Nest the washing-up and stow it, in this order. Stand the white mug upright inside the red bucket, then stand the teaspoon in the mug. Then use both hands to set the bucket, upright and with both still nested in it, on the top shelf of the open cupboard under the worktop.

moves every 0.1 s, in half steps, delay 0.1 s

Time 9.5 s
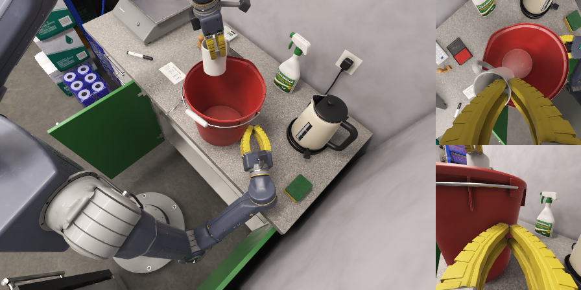C566 R537681347487489599599506514000e483733251 L502631384520598505524500403003e406580395

hold
hold
hold
L499504494502504499500
L497510484503510501500
L496520471504518500500
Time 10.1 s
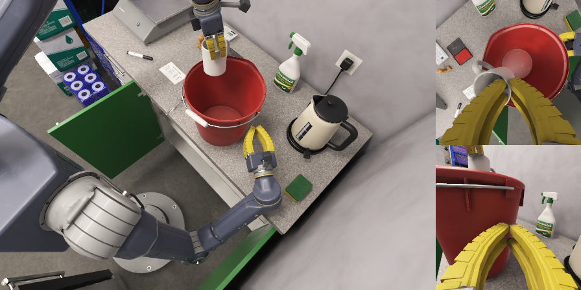C566 R538680347486489598599506515000e484733250 L502632383520598505522501403003e406581395

L497532460506526499500
L497542455508532499500
L498550452508534499500
L499558459509534500500
L502564464509532500500
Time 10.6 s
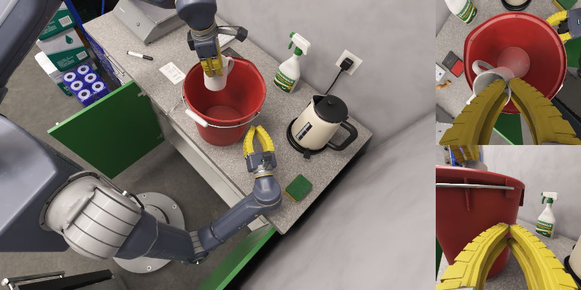C566 R538681347486489598599506515000e484733250 L502645371522597506492508401003e407586397

L503570472506528499500
L505574482506524499500
L507574492506522499500
L510576498504520500500
L510578502504516498500
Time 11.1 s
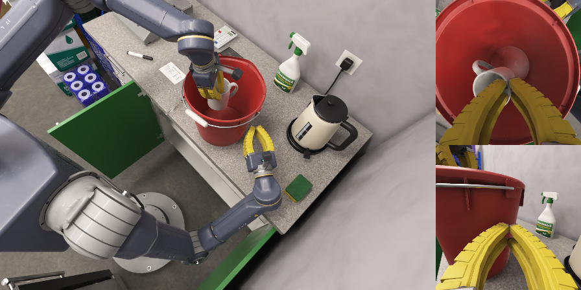C566 R538681347486489598599506515000e484733250 L504666367524597506469514406003e412597399

L510578507504516498500
L510578509504516500500
L511578510504514500500
L510572507504510498500
L506564504504508498500
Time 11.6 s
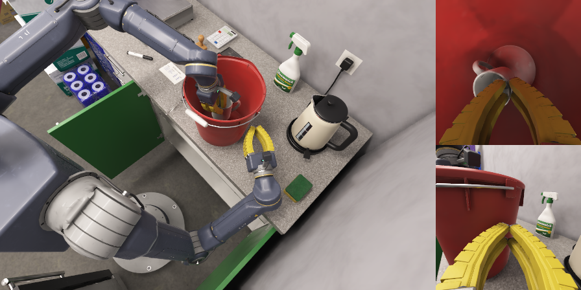C566 R538681347486489598599506515000e484733250 L506686369525597506457516411003e415611400

L503550503504506498500
L501538502502504499500
L500526500
L500518500
hold
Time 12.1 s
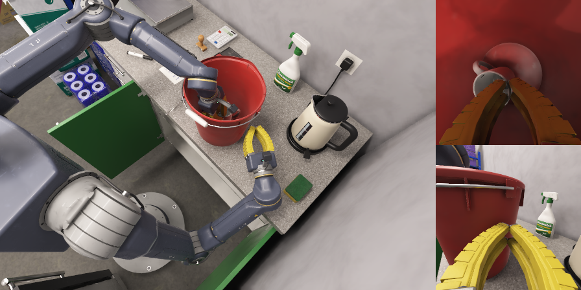C566 R538681347486489598599506515000e484733250 L507698369525597506454517413004e416618400

L500504500500500500528
hold
hold
hold
L500502500
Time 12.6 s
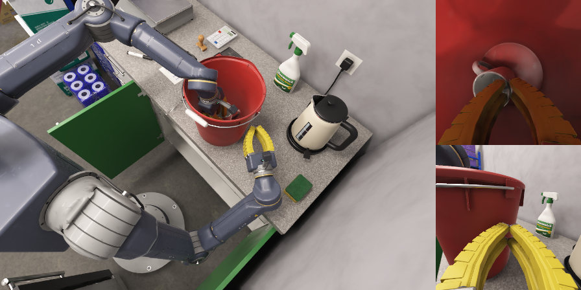C566 R538681347486489598599506515000e484733250 L507699369526597506454517413025e417618400

hold
hold
hold
L500482500
L500462504500498500517
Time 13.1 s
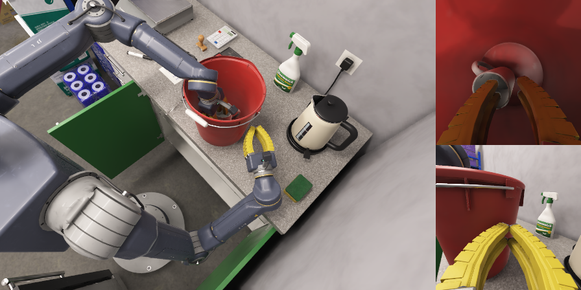C566 R538681347486489598599506515000e484733250 L507696369526596506454518413035e416617400

L499434512500490500500
L496412520500480500500
L489400529500466500500
L484398538500452500500
L482396543500446500500
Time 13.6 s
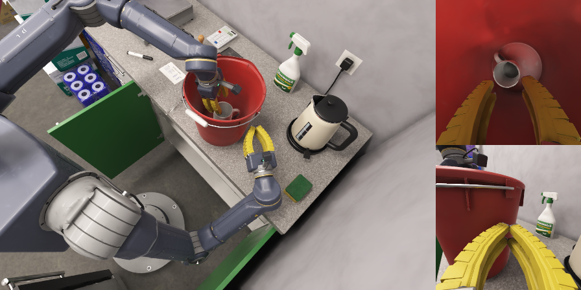C566 R538681347486489598599506515000e484733250 L505674376524596512477518404053e412601400

L482396543501446502500e482434488
L478400545496446502500
L470406551492446501500
R500500500 L457424561484450498500
L445444568474454496500
